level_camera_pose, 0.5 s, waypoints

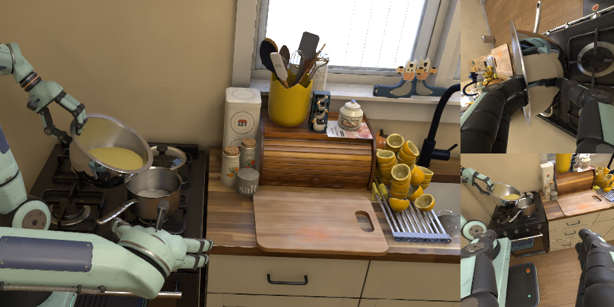R -94 678 803, 1 53 85, 97 21 -14, 152, tips 0 -92 177, 15 90 178, -15 90 178. L -415 783 1409, 66 74 -9, -74 67 4, 30, tips 0 48 178, 15 -6 170, -15 -4 169. Camera 1060, 3 51 86, 100 -6 0
R477669451501553585597521486152t500500500i500500500m500500500 L396696602566574491426567504030t500500500i500500500m500500500

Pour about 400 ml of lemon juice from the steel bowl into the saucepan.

R477669450 L400691602561578491422562505016t500480498i501510493m499510493
